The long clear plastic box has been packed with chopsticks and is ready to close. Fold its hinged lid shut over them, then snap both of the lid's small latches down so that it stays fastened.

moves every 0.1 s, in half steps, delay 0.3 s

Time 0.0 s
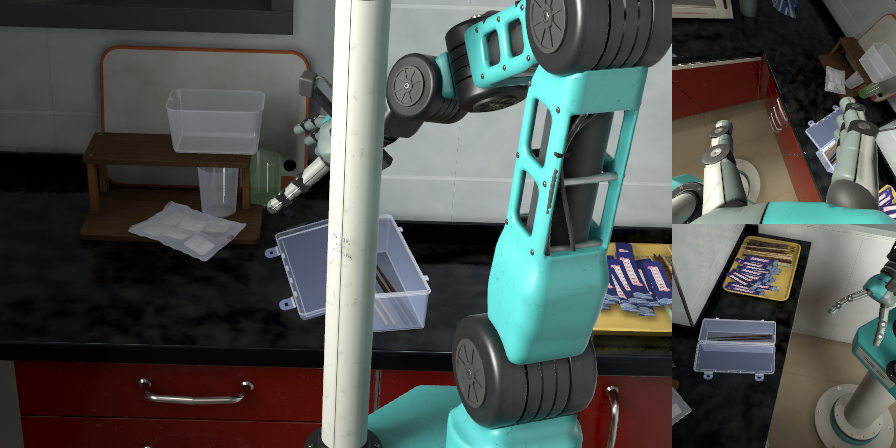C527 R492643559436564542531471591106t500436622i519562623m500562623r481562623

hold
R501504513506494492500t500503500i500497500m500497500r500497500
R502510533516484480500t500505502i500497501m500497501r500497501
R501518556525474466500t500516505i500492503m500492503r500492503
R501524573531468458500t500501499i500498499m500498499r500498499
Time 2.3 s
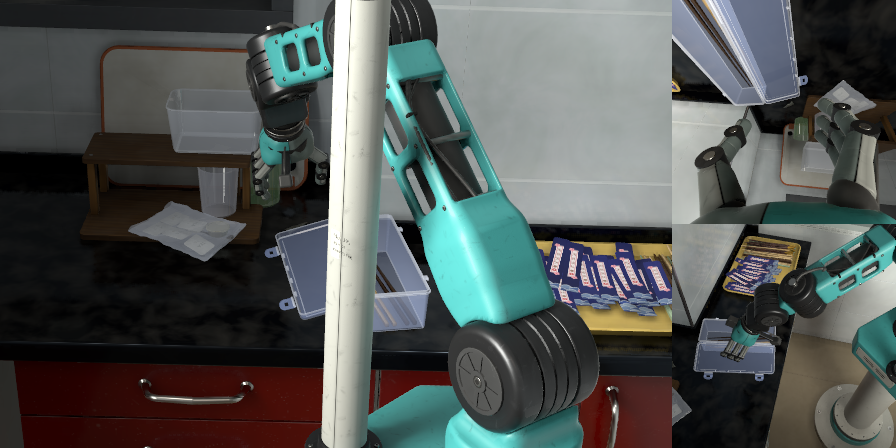C527 R489683635511588546402517491067t500458622i519540623m500540623r481540623

R490592508481490463500t500498499i500502500
R491570496487494477500
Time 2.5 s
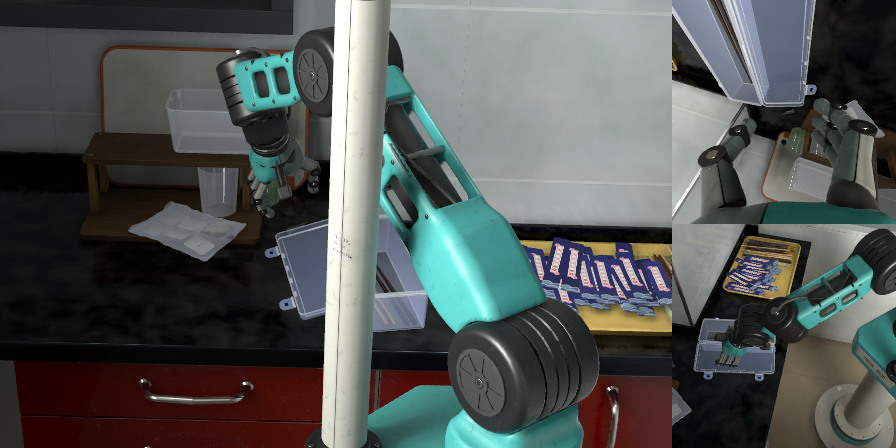C527 R488692640524587544409535480061t500462622i519537623m500537623r481537623

R495542494492498490500
hold
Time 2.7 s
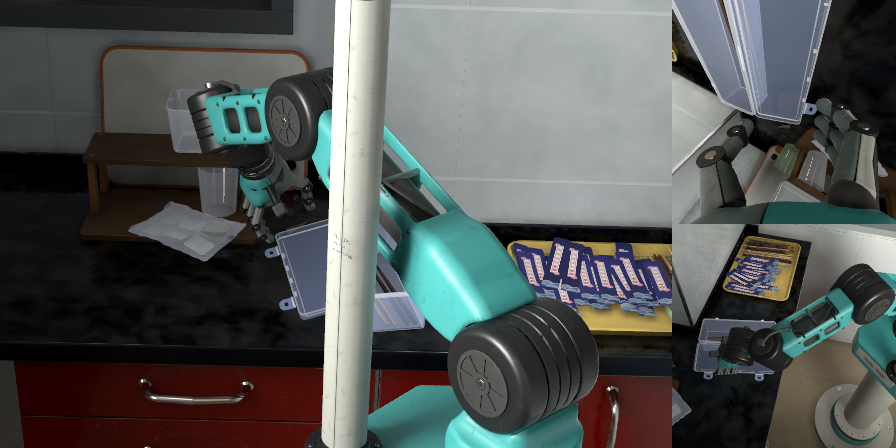C527 R487704642535586538417547471066t500459622i519539623m500540623r481540623

hold
hold
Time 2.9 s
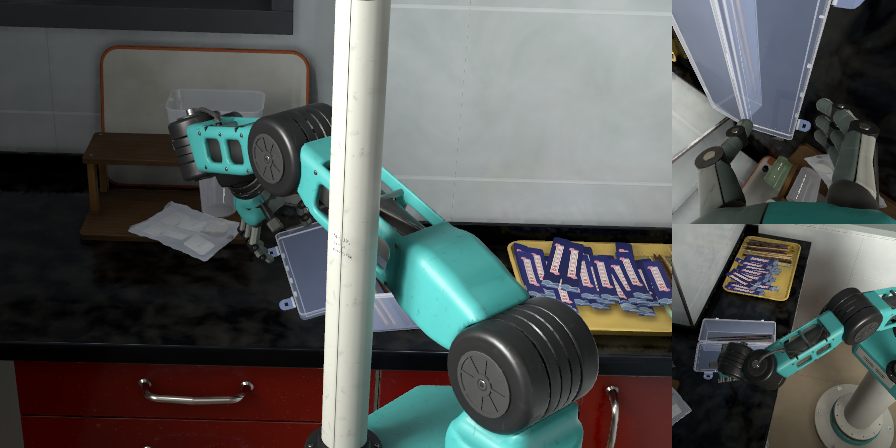C527 R486710641540585535421551467067t500459622i519540623m500540623r481540623

R502502501
R507516505
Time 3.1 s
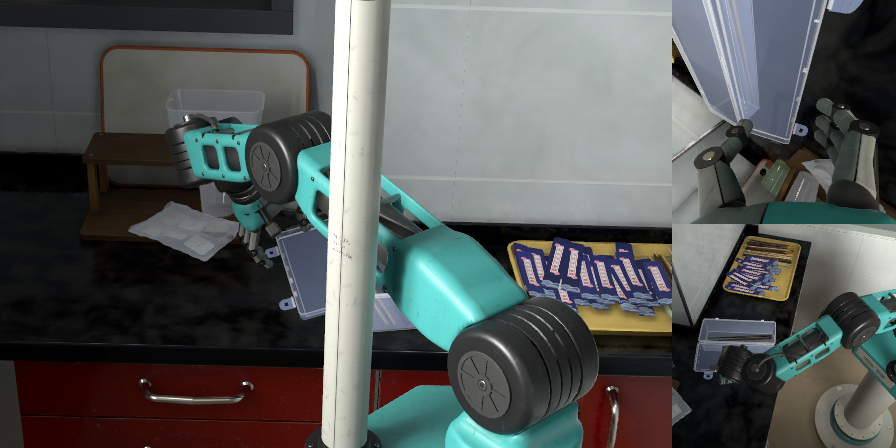C527 R486711641541585534421551467067t500459622i519540623m500540623r481540623

R512528508
R517536511
R517536514500498500500
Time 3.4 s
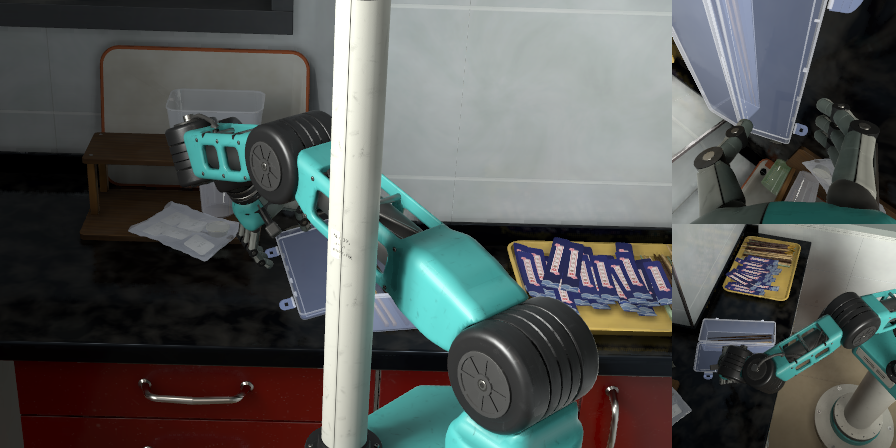C527 R486711641541585534421551468067t500459621i519540623m500540623r481540623

R520532514
R524524511
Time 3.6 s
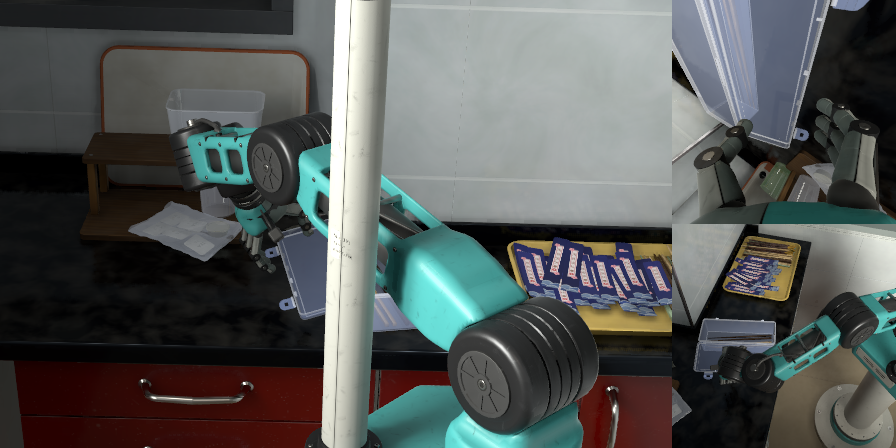C527 R487714642541585534420551468067t500459621i519540623m500540623r481540623

R526512508
R523502506
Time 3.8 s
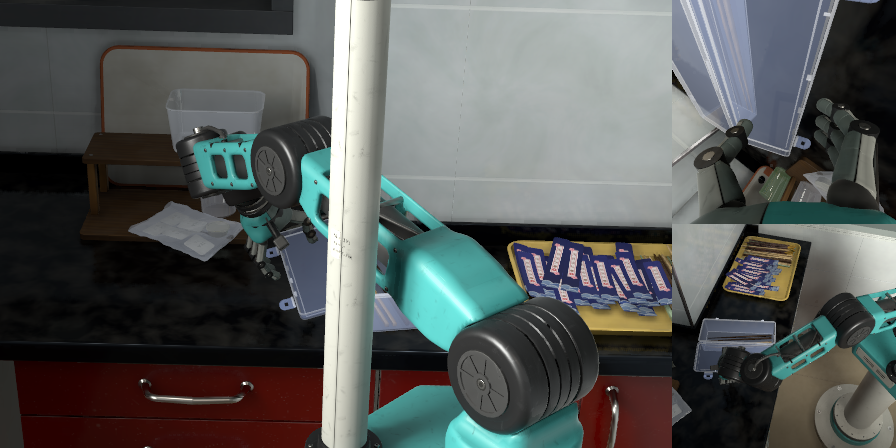C527 R489718643541585534421551467067t500459621i519540623m500540623r481540623

R512486503
R498472499501502503500t500502500i500499500m500498500r500498500
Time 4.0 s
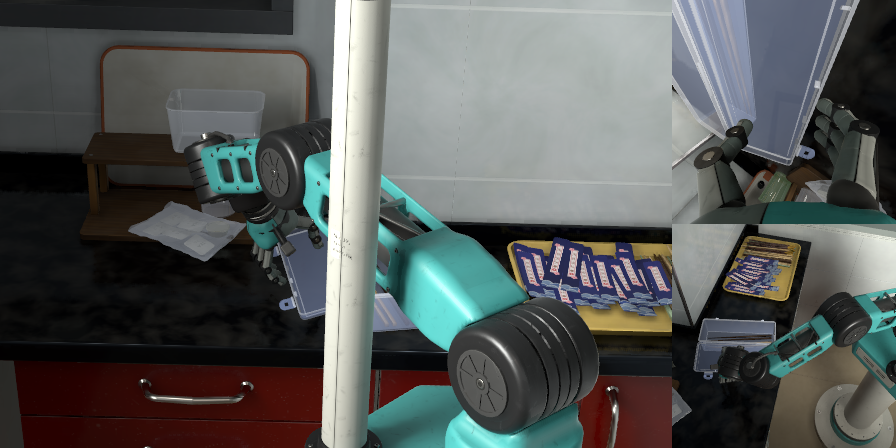C527 R492721645541585534421551467067t500459621i519540623m500540623r481540623

R491458499500502507500t500504500i500498500
R493452500499502512500t500510500i500495500m500495500r500495500
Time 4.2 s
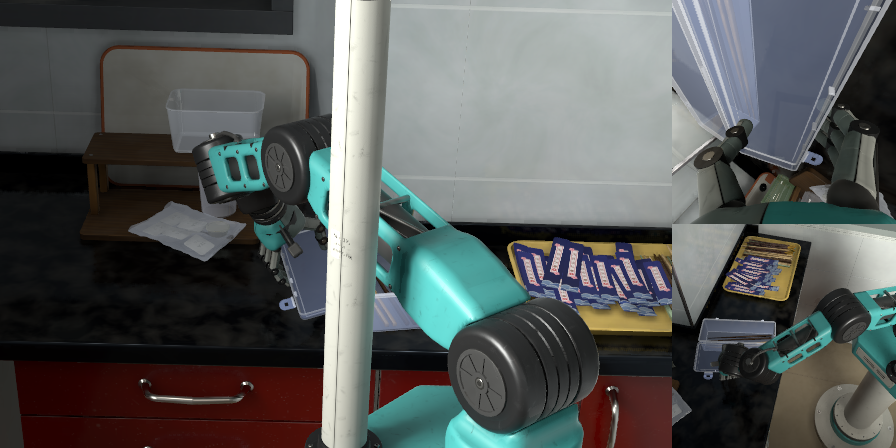C527 R494722645541585535421551467067t500459621i519540623m500540623r481540623

R500446500500506517500t500521497i500489499m500490499r500490499
R509440501499508523500t500524496i500487499m500488499r500488499
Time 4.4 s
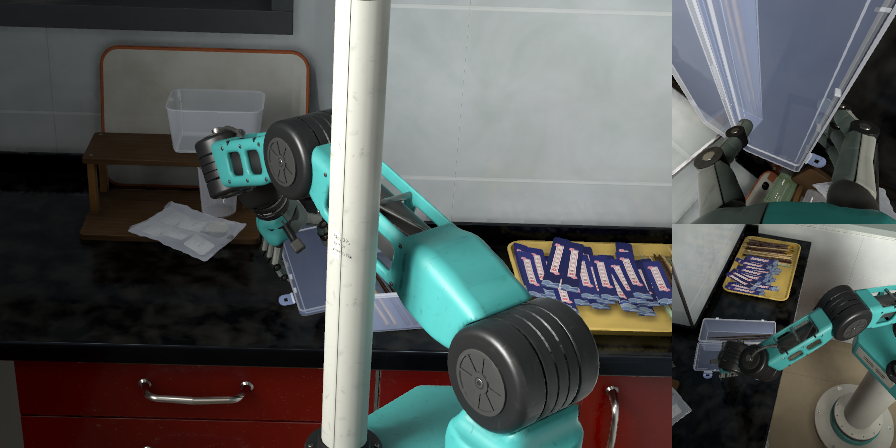C527 R494719645540585534420551468067t500459621i519540623m500540623r481540623

R519438504498508528500t500530491i500483498m500483498r500483498
R530438506500508529500t500517495i500490499m500490499r500489499
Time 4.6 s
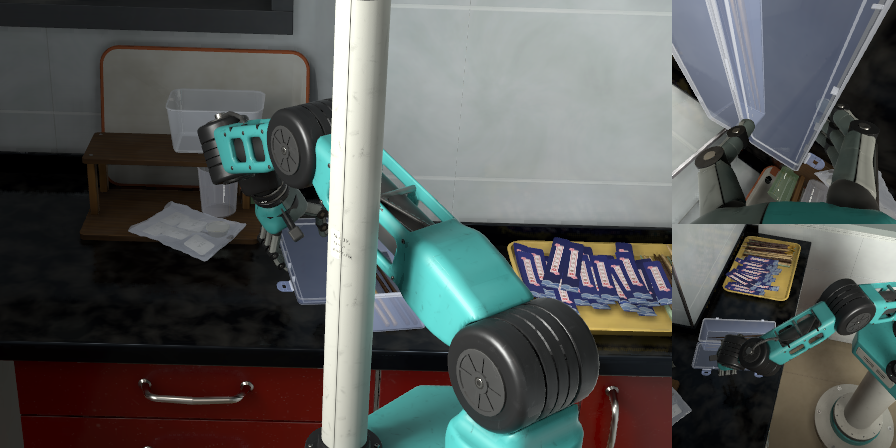C527 R493713645537587534418547468062t500462622i519539623m500538623r481538623

R543446508497510529500t500489503i500500501m500500501r500499501
R554458510497510529500t500486505i500501501m500501501r500500501
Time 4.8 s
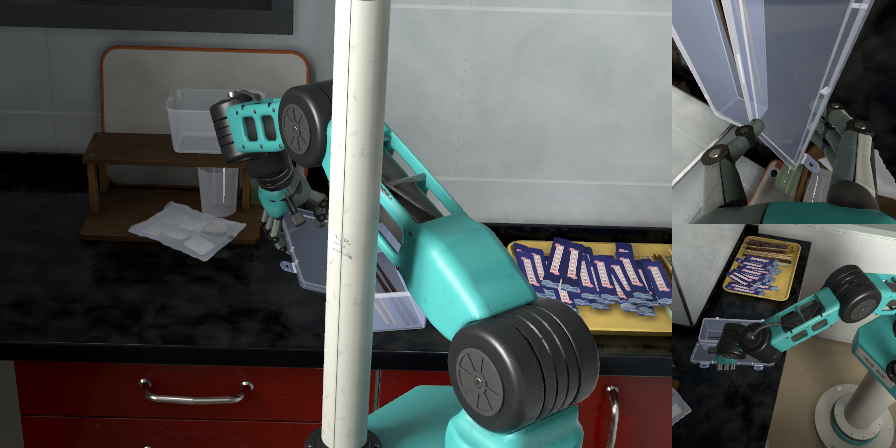C527 R494707645530589533413540471042t500475620i519531623m500531623r481532623

R560474512497508529500t500487505i500501501
R561488513497508529500
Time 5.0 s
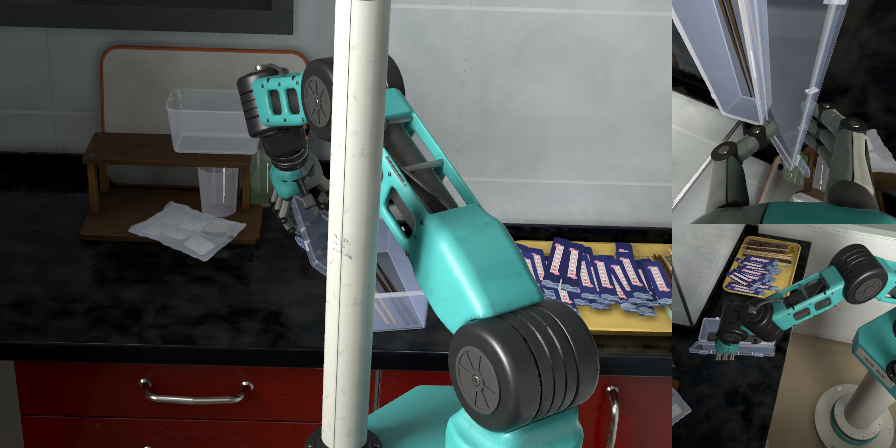C527 R497700646521592532408530474019t500489616i519523622m500523622r481523622

R561502513495506533500
R560512512494502537500
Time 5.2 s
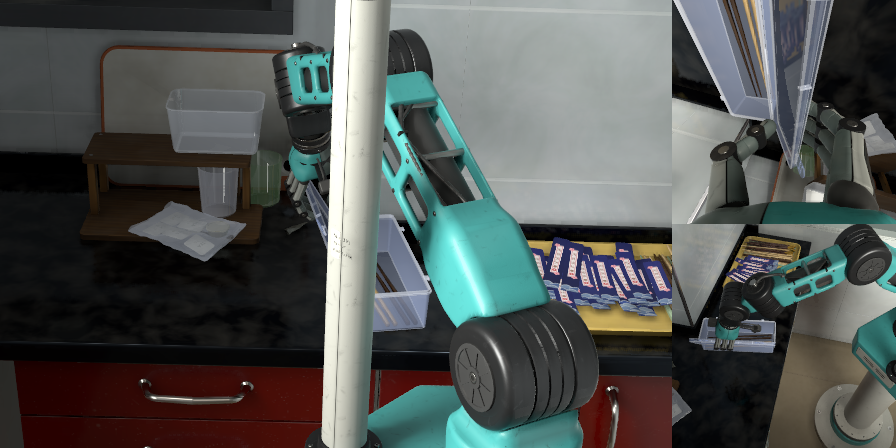C527 R503696647512594530405520477029t500481620i519524623m500525623r481525623

R558522511496500538500
R552528509496498538500t500497500i500502500m500502500r500502500
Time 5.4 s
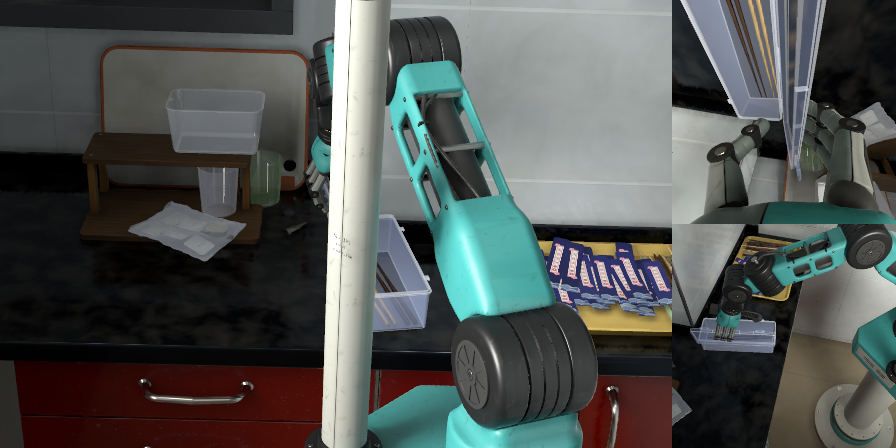C527 R509694648503596529402509480033t500476621i519524623m500524623r481524623

R542530509494498537500r500503500
R535530509494500537500t500498500r500502500
